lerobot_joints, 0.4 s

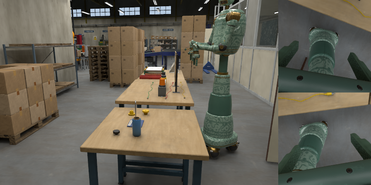R joints 4 27 -23 107 69 -123 71, 327 -250 1181, 0 0 -100, 0 -100 0, 110. L joints 10 -5 -31 87 42 -120 72, 344 50 1149, 0 0 -100, 0 -100 0, 110. Torso joints 768. Base. Camera 909 2537 1406, 4 -97 -23, -100 -4 -1
{"right_j1.pos": 3.9, "right_j2.pos": 27.1, "right_j3.pos": -22.8, "right_j4.pos": 107.3, "right_j5.pos": 69.5, "right_j6.pos": -123.0, "right_j7.pos": 70.7, "right_grip.pos": 100, "left_j1.pos": 9.6, "left_j2.pos": -5.1, "left_j3.pos": -30.6, "left_j4.pos": 86.5, "left_j5.pos": 41.8, "left_j6.pos": -120.5, "left_j7.pos": 72.3, "left_grip.pos": 100, "t1.pos": 768.1, "forward.pos": 0.0, "left.pos": 0.0, "turn_left.pos": 0.0}

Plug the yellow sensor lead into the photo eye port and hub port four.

{"right_j1.pos": 3.9, "right_j2.pos": 26.9, "right_j3.pos": -22.6, "right_j4.pos": 107.1, "right_j5.pos": 68.7, "right_j6.pos": -122.8, "right_j7.pos": 71.8, "right_grip.pos": 100, "left_j1.pos": 9.4, "left_j2.pos": -4.9, "left_j3.pos": -30.0, "left_j4.pos": 87.0, "left_j5.pos": 41.3, "left_j6.pos": -120.6, "left_j7.pos": 73.1, "left_grip.pos": 100, "t1.pos": 768.1, "forward.pos": 0.0, "left.pos": 0.0, "turn_left.pos": 0.0}
